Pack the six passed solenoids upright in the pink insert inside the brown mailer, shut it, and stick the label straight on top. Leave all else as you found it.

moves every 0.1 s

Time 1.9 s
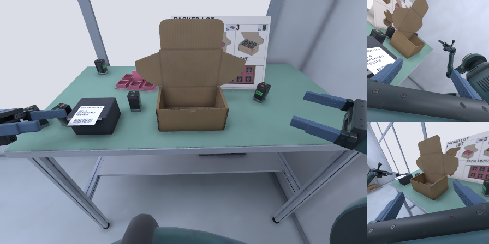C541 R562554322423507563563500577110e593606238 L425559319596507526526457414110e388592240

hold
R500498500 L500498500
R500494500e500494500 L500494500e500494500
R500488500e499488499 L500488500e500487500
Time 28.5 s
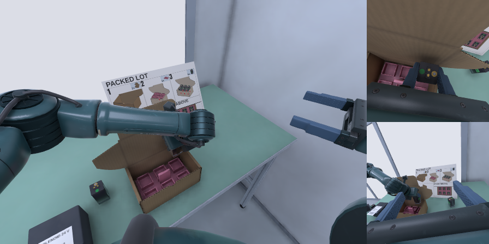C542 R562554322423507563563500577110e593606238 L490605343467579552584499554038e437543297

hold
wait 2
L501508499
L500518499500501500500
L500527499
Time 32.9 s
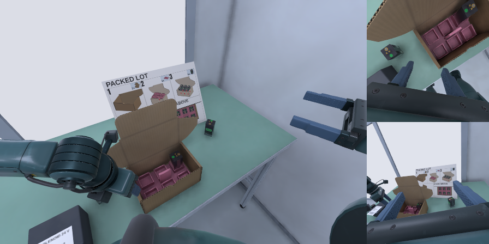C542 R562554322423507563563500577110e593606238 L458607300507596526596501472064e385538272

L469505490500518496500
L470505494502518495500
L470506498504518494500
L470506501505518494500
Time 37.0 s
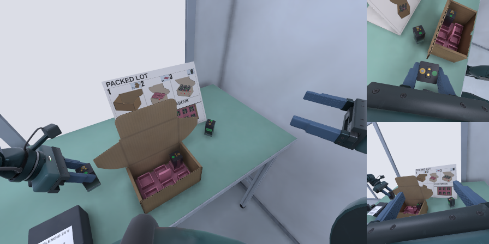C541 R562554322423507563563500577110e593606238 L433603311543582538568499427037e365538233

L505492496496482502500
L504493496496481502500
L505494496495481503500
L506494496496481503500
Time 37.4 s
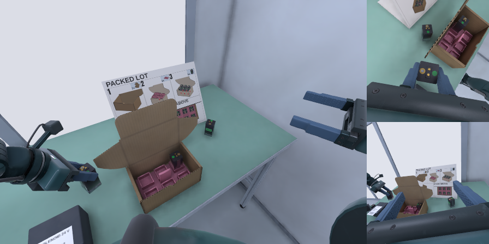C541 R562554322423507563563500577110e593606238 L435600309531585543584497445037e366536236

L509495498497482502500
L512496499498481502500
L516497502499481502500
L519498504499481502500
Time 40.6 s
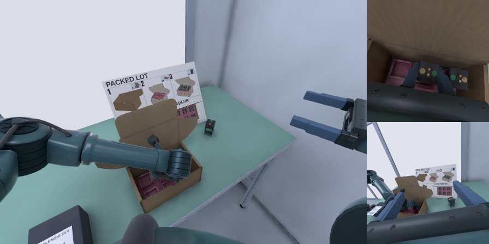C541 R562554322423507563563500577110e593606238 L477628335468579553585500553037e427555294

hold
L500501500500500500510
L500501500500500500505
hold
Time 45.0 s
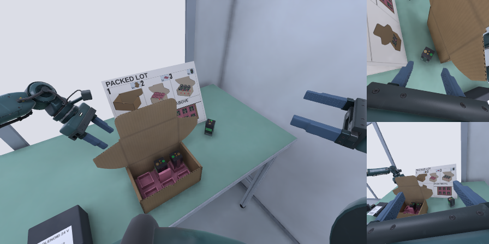C542 R562554322423507563563500577110e593606238 L435603343560580504508499400063e384548271

L517524507501518498500
L515521506501516499500
L512516505501512499500
L507509503500506500500
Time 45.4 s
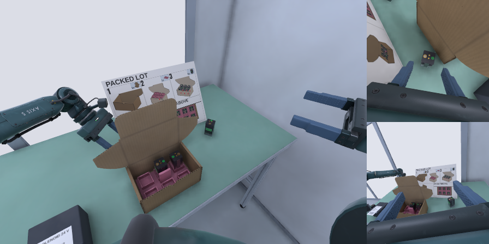C542 R562554322423507563563500577110e593606238 L442613346561579489482500402063e396554281

L503503501500502500500
hold
L499500500
hold
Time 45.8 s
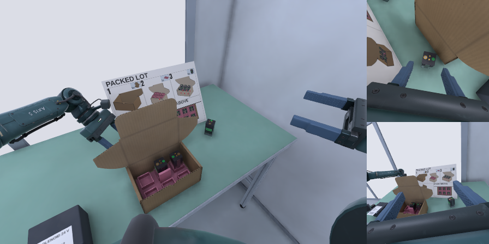C541 R562554322423507563563500577110e594606238 L443615347560579487479500402063e398555282

L503505499
L510513497
L516521494
L521527494
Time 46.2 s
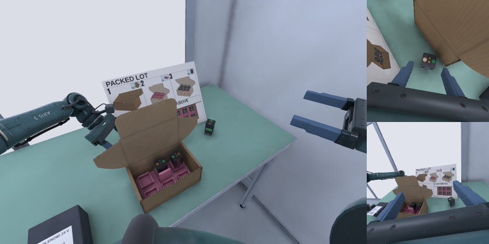C541 R562554322423507563563500577110e593606238 L447620346560579487479500402063e399557282

L521527494500501500500
L517522496
L510514498
L505506499
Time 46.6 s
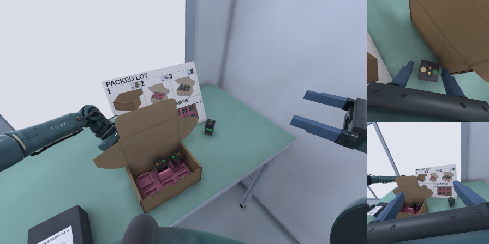C542 R562554322423507563563500577110e593606238 L454629344560579486478500402063e402562282

hold
L500500500
L500500500500500500460
L500500500500500500460
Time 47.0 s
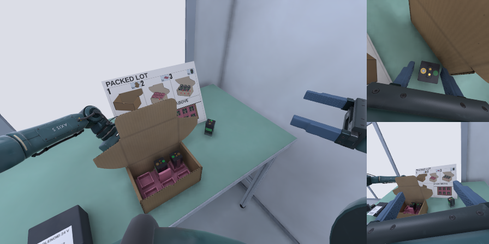C541 R562554322423507563563500577110e594606238 L454629344560579487478500402059e402563283

L500500500500500500460
L500500500500500500460
L500500500500500500460
hold
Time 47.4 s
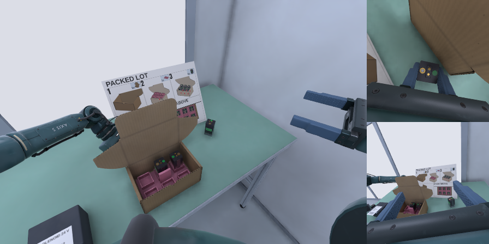C541 R562554322423507563563500577110e594606238 L454629344560579487478500402038e402563283

L500494500
L500484500
L499469500500499500500
L497456499500498500500
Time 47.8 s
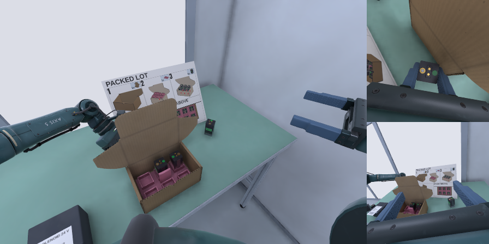C542 R562554322423507563563500577110e594606238 L454623344560579487479500402038e400559282

L490454495500495501500
L480458491499490502500e469472480
L472470487499486503500
L468484484499483503500
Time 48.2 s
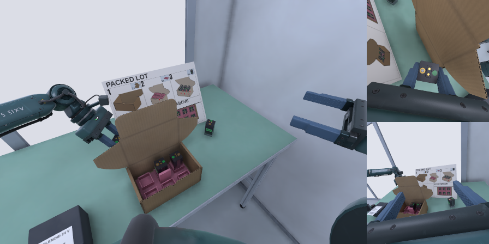C542 R562554322423507563563500577110e593606238 L446606340559581495492499400038e387549274

L466496482499482503500
L465499483499482503500
L466500483499482504500
L467500483499482504500
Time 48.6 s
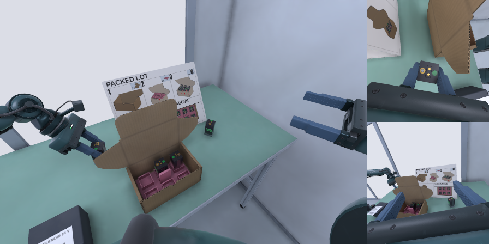C542 R562554322423507563563500577110e593606238 L430605332553584511523498403038e375545259

L469498483498482504500
L472497482498482504500
L477496482498482504500
L483494482498482504500
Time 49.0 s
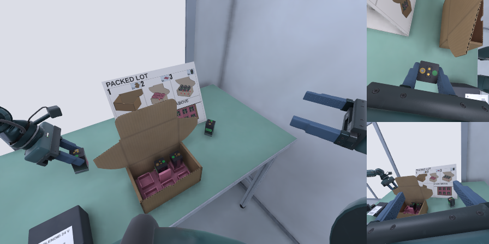C541 R562554322423507563563500577110e593606238 L419604324544587523549498413038e368542245

L489492482498482503500
Re500500501 L494489482498482503500e494490477
L500487481497482504500
L507484481497482504500
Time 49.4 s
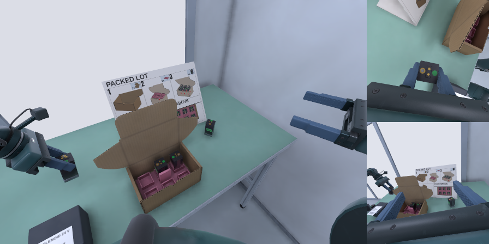C542 R562554322423507563563500577110e593606238 L418599316532590530570498429038e366539234

L515482481497482503500
L522479481496482503500
L528478482496482503500
L532480484497481503500
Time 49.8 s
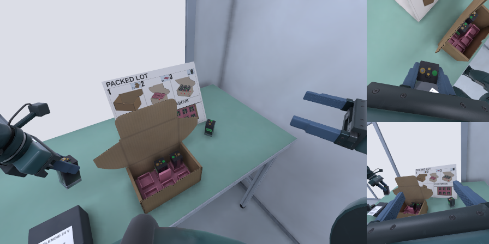C541 R562554322423507563563500577110e593606238 L428591308520592533587499450038e366536234

L533485488499481502500
L533489492500481501500
L531494496501481501500e515487538
L528498500502482501500e517488539
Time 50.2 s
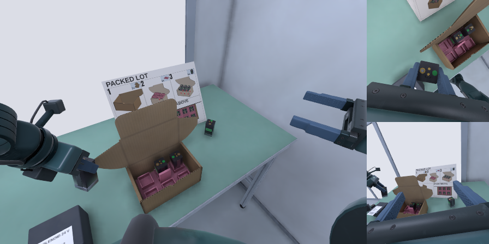C541 R562554322423507563563500577110e593606238 L441587305508592537597501476038e370531247

L527502502503482501500e522491542
L526505504504481501500
L525508506505481501500
L523509508506482501500
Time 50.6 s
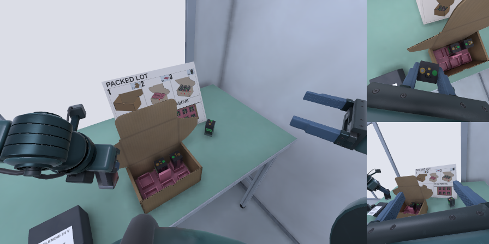C542 R562554322423507563563500577110e593606238 L451589307497590543600503500038e380529266

L523511509507482501500
L522513510507483501500
L521514511507483501500
L520515512507482501500
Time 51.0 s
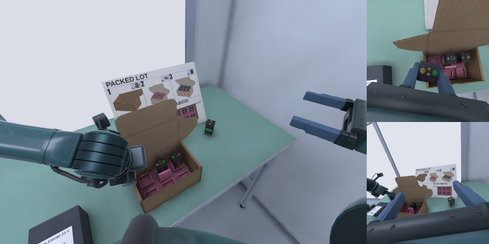C542 R562554322423507563564500577110e593606238 L462596312482585549596503529038e396532282

L519516512507483501500e541512526
Re500500500 L518516512507484501500
L515514510507487501500
L511510507505491501500
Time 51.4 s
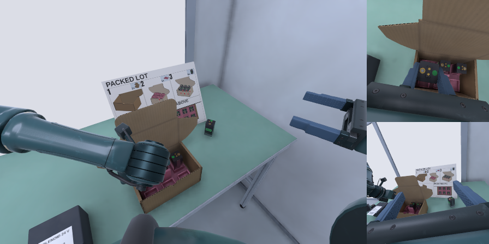C542 R562554322423507563563500577110e593606238 L469602317470580552587501549038e412539291

L507505504503494500500
L503502501
L501500500
hold
hold
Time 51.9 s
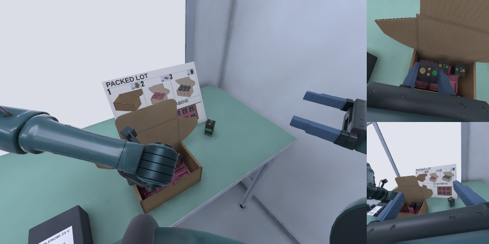C542 R562554322423507563563500577110e593606238 L470604317468579552585500552038e415541293

L494505508
L488512516
L485522519
L487530518
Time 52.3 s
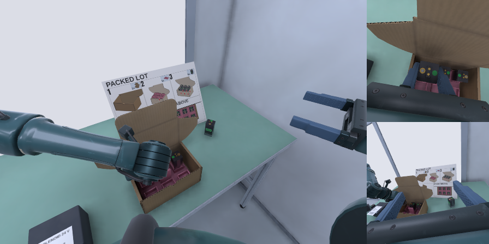C542 R562554322423507563563500577110e593606238 L466609323468579552585500553038e412543291

L493534511e500515499
L498533503
L500527500
L500520499
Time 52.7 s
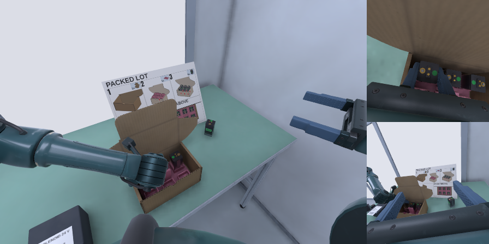C542 R562554322423507563563500577110e593606238 L464623326468579552585500552038e413550291

L501515499
L501513499
L500508500
hold
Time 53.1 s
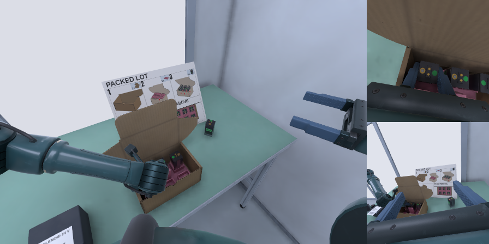C542 R562554322423507563563500577110e593606238 L464628326468579553585500552038e414554291

hold
R500509506497501498460 L500500500500500500510
R500518513495502495460 L500500500500500500505
R500528519492502492460
